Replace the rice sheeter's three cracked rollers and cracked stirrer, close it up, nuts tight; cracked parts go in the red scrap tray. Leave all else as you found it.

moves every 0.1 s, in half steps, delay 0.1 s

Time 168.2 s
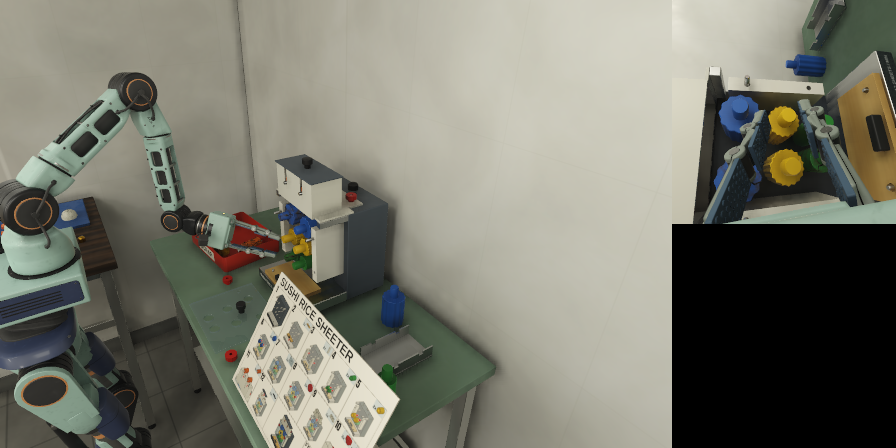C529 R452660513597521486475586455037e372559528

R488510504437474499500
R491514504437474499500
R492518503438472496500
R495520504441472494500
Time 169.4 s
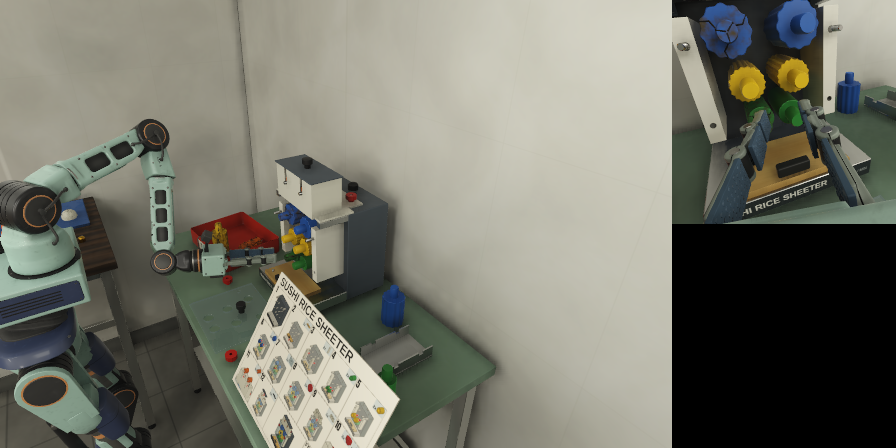C529 R450672517596507528529479407037e366597547

R507528517455472473500e462624516
R511528519458474474500e454626509
R515522524464478475500
R522518523473482480500
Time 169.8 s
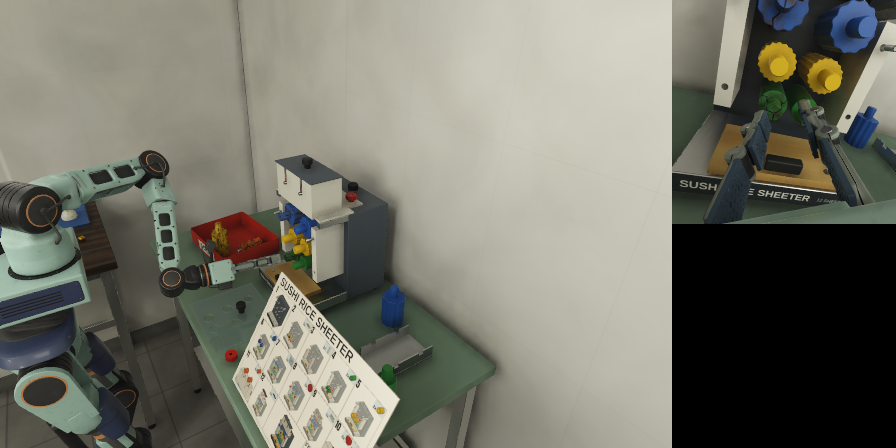C529 R452679521588502548540440430037e359627550

R532512526483490487500
R536506525492496493500
R531502522498498497500
R523500515
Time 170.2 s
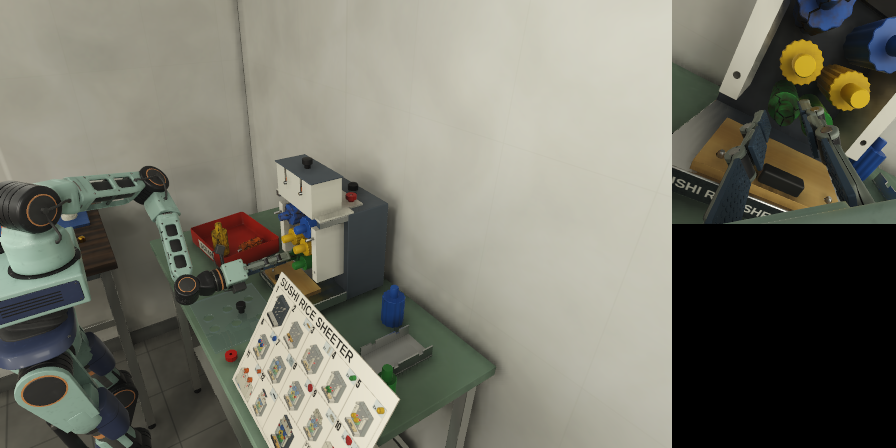C529 R459681527584499555538429440037e360631548

R516498508
R509498506500502500463
hold
hold
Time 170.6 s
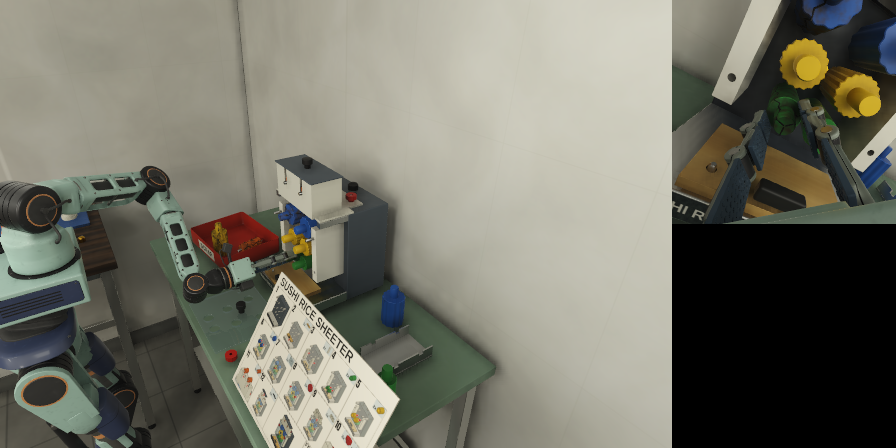C529 R462681529584499554538429440033e360631548

hold
hold
hold
hold
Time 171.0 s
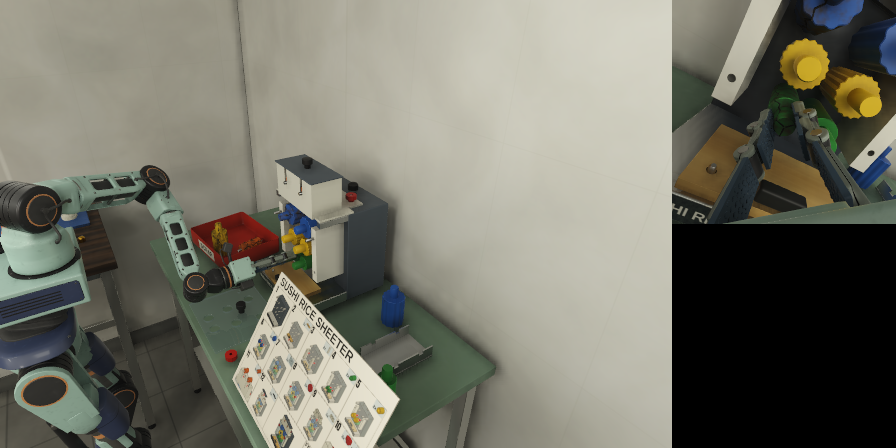C529 R462681529584499554538429440023e360630548

hold
R492500493
R482500489
R467500479
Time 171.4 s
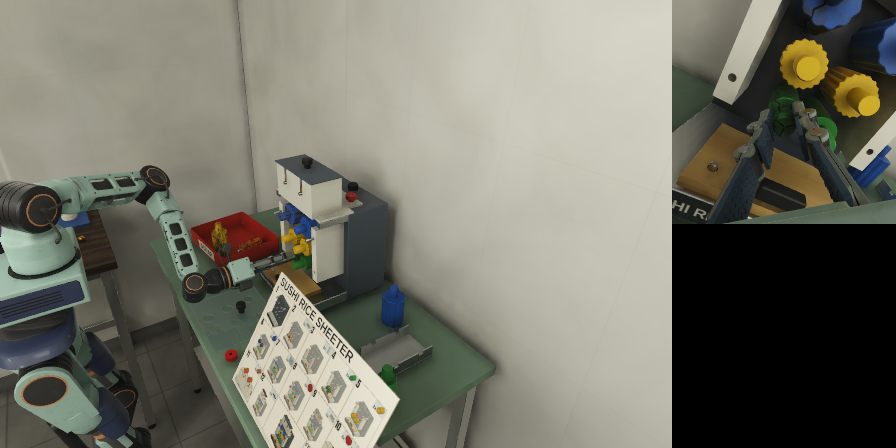C529 R460681528584499554538429440023e360631548

R455500469
R444500462
R439500461
R439500461
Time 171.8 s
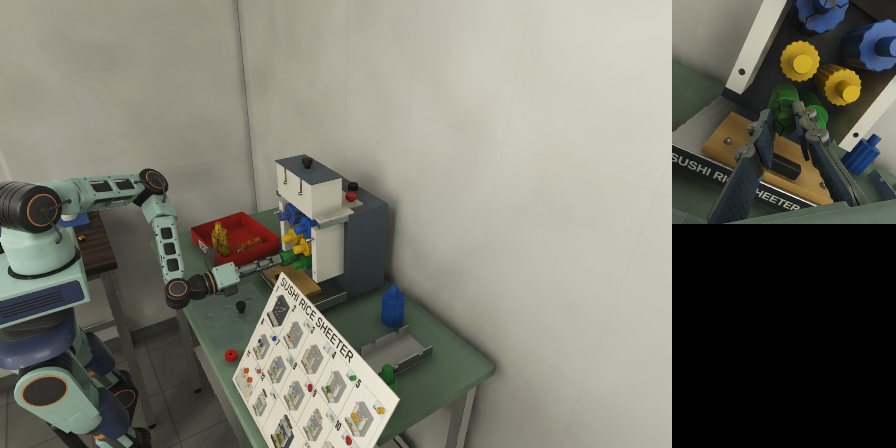C529 R448681520584500554538429440023e357634549

R439498461500500500500e480526500
R439498465501504502500e462530503
R444496472501508502500
R450490482502518503500
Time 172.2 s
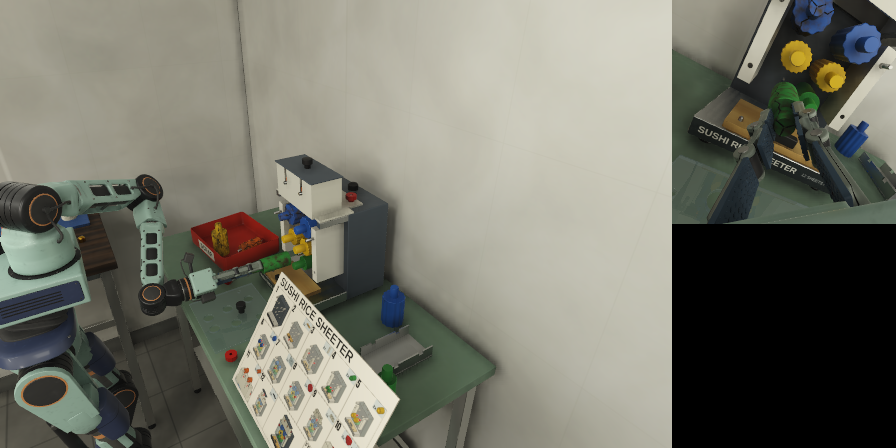C529 R437681513585501552538430440023e353638549

R458484494503526508500
R461480504503532510500
R461478511502534513500
R465478516502532516500
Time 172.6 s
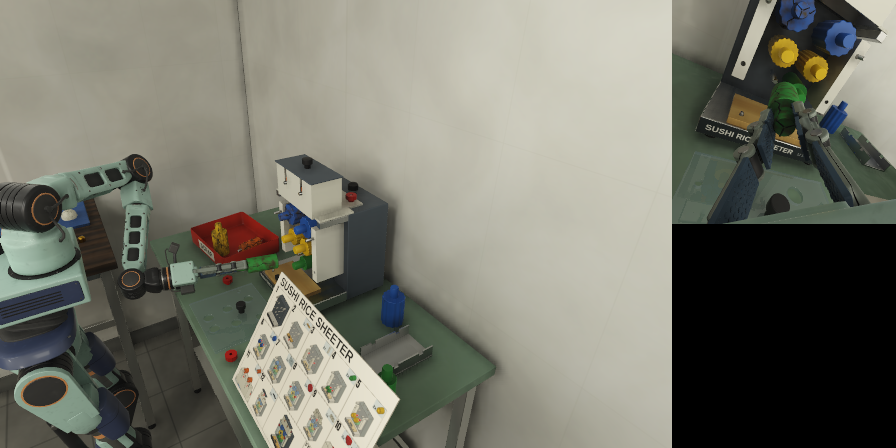C529 R427678512594506534529433432023e345623555

R467476519500532520500
R467472527498530521500
R468472531499528523500
R469470535501526524500
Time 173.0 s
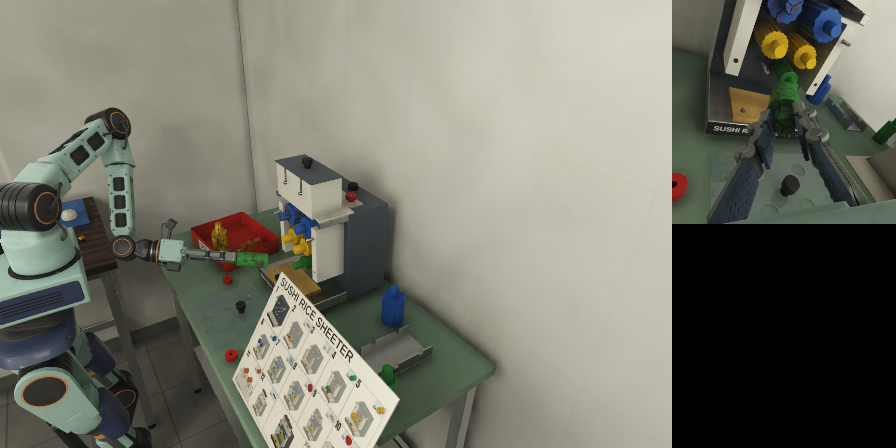C529 R419671517597523508521437426023e335580553

R471470541500524527500
R474470546499520528500
R476472548500518530500
R476474552501514532500
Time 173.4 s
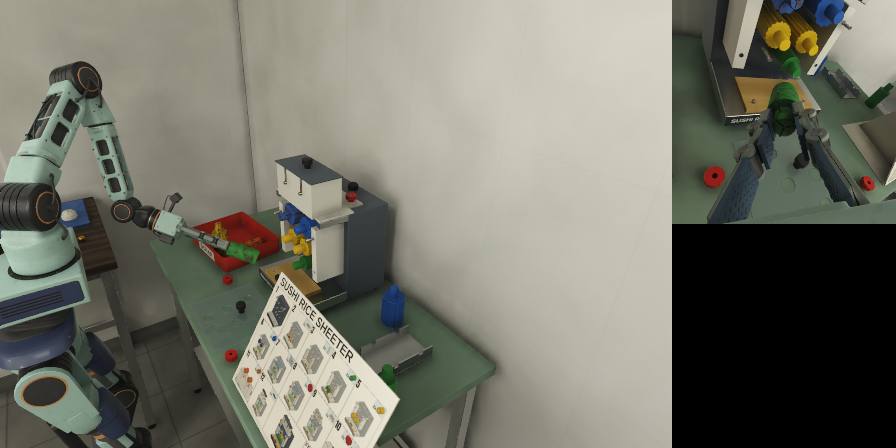C529 R414666525591541494521440423023e331555540

R478476554502512533500
R480478554502510533500
R482482553503508535500
R482486553503506535500
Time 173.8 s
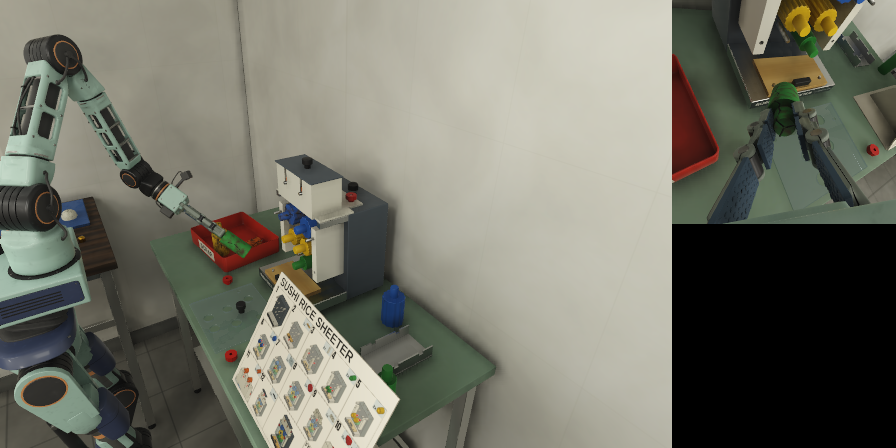C529 R409661538575565486529449419023e333535520

R485488551503506535500
R487492549506504535500
R488496548506502535500
R492498546506500535500
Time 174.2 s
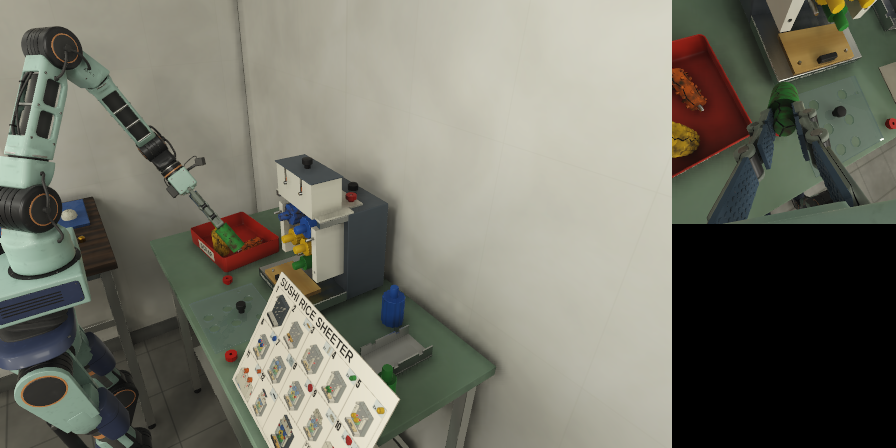C529 R406659548557581486537460416023e338532513

R494500542508500534500
R497504540509498536500
R500506537509498536500
R505508534507498537500
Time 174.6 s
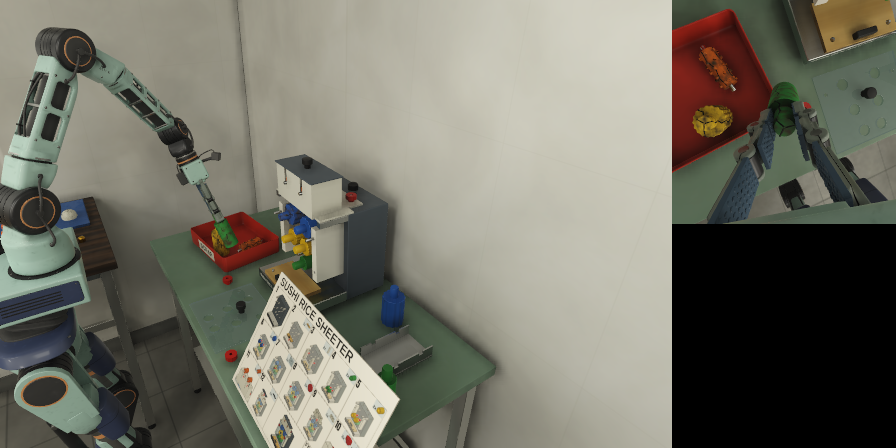C529 R405659558530595492546478414023e352533508

R507510530508496534500
R511516524508494531500
R511526519509494528500
R511542514507496522500
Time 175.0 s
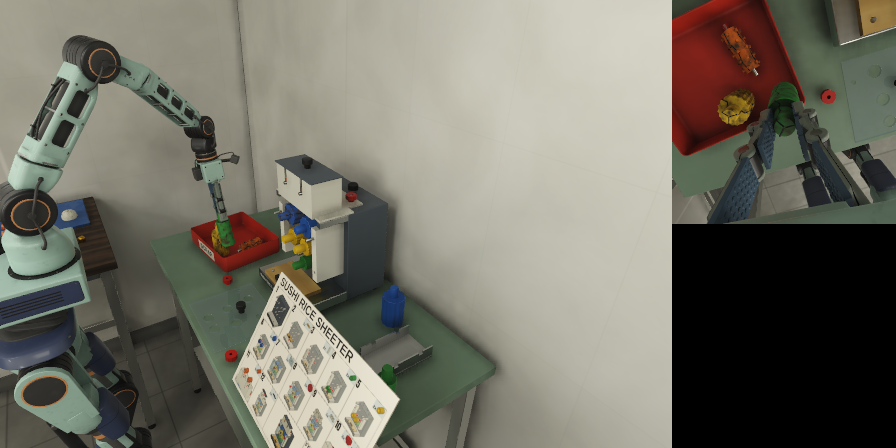C529 R407662564509600497552493415023e363537507

R507558510505498514500
R502568503502498506500
R500568500
R500552500
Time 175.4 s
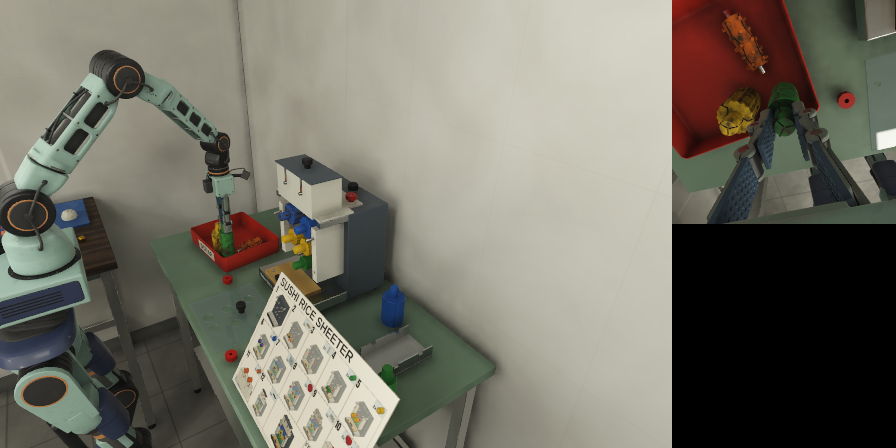C529 R408677565499600500554500416023e375547511

R499534498
R499518498
R500508500
hold
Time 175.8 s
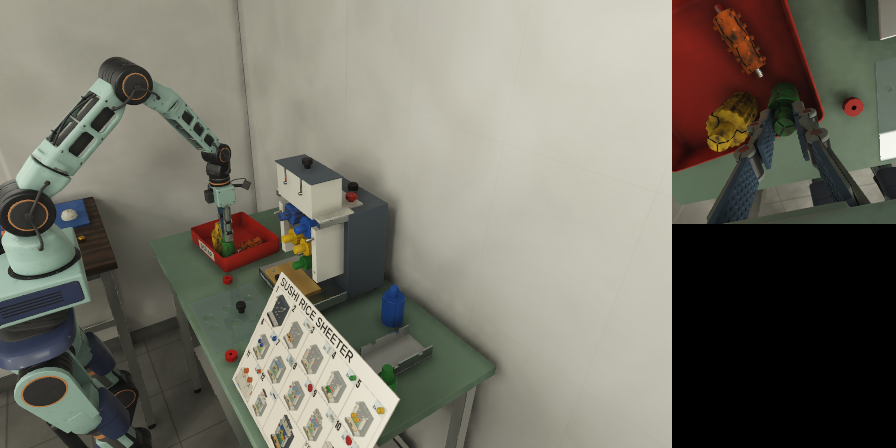C529 R408682565500600500554500416023e376549512

hold
hold
R500500500500500500521
hold
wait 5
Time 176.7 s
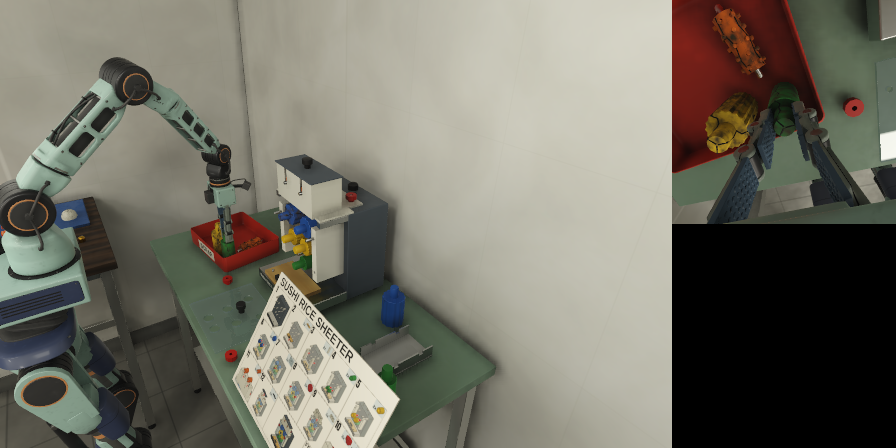C529 R408682565500600500554500416024e376549513

hold
hold
hold
R500494500
R500486500
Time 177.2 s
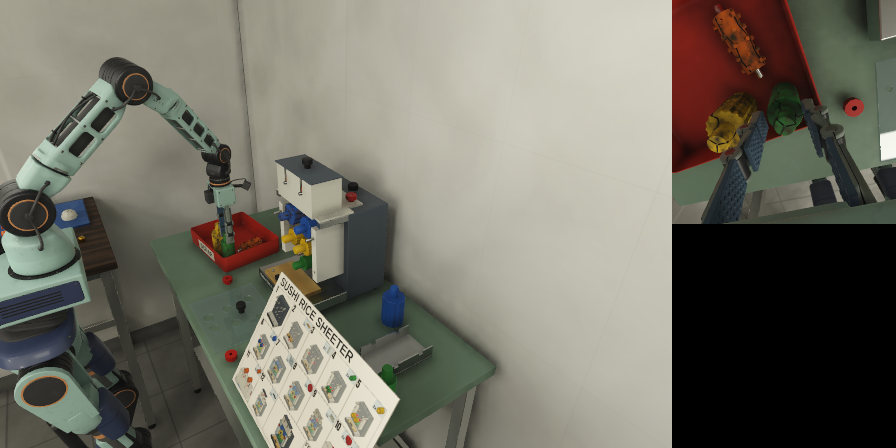C529 R408682565500600500554500416044e376549512

R499474498
R495460496
R487450492500500500506
R477448485
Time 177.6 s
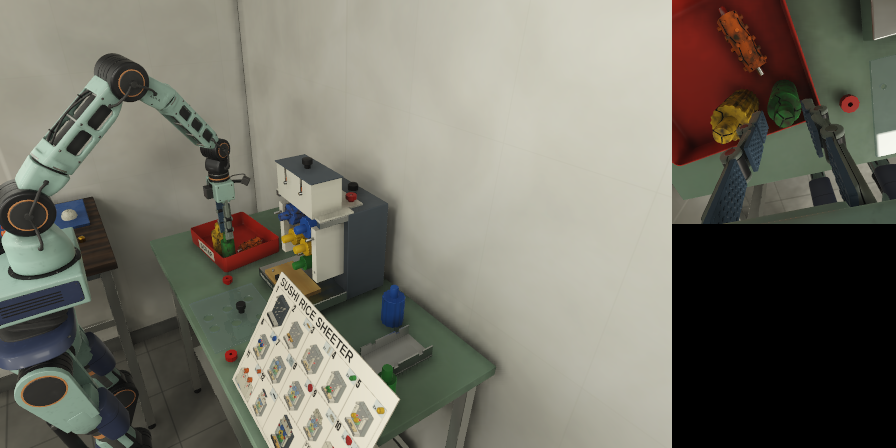C529 R408676565500600500554500416044e375546510

R469454478
R463462473
R466472478
R475482486
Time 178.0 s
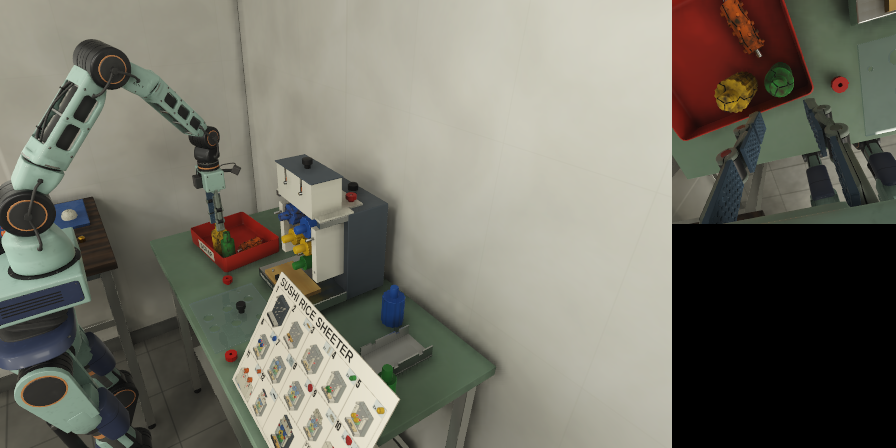C529 R400666560500600500554500416050e366536503

R485490493
hold
hold
hold
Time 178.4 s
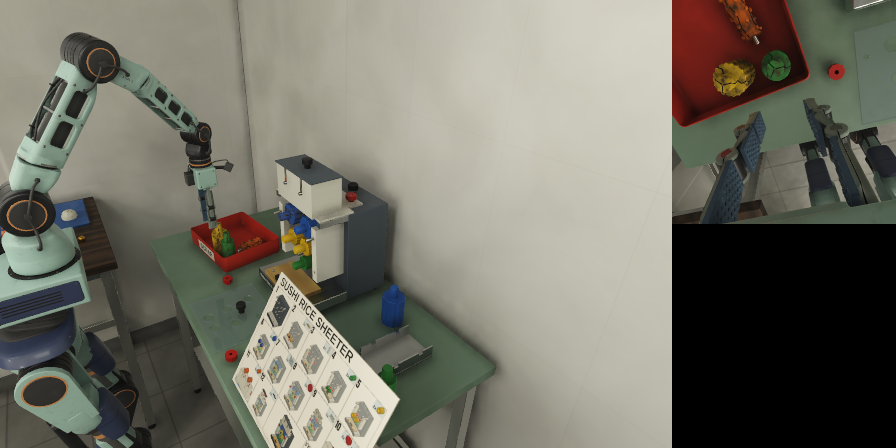C529 R397664559500600500554500416050e365535502

B500499500
B500497500
B500493500
B500489500
